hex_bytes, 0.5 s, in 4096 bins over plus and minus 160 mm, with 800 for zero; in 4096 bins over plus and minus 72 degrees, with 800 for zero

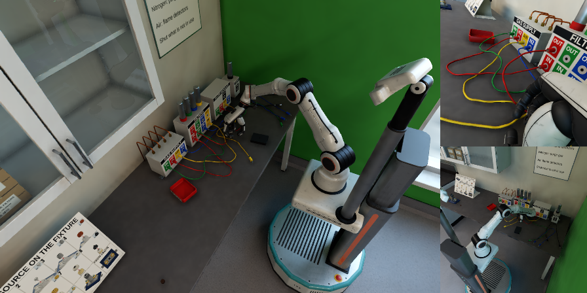R 11 1180 1162, 8 94 -34, -97 0 -25, 9, tips 24 45 155, 25 89 157, 9 62 105, -14 57 94, -31 56 84. Base. Camera 2049, -5 73 68, 100 7 0

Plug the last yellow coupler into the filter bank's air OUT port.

CE271777B7EB843835EE98008008008008008008008008008008008007FE7F380D800800800
